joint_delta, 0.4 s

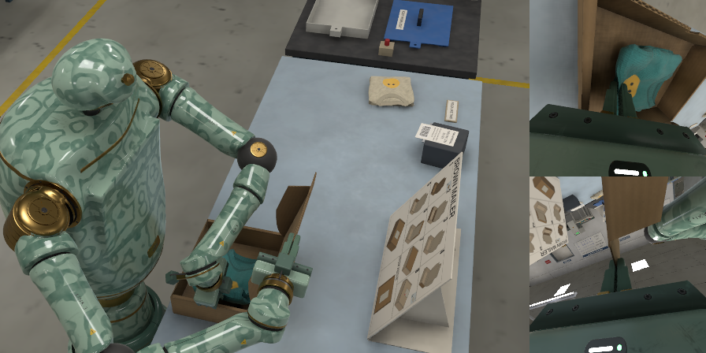R joints 64 37 -66 89 -41 55 87, 497 -14 304, -5 100 1, -99 -5 15, 2. L joints 79 -6 -112 91 117 -117 144, 309 1 44, -2 41 -91, -4 91 41, 5. Torso joints 357. Base. Camera 775 -978 1366, -25 71 -66, 95 32 -1

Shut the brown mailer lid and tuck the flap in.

R501500499500500500502498 L501500500500501500500515 B500500500
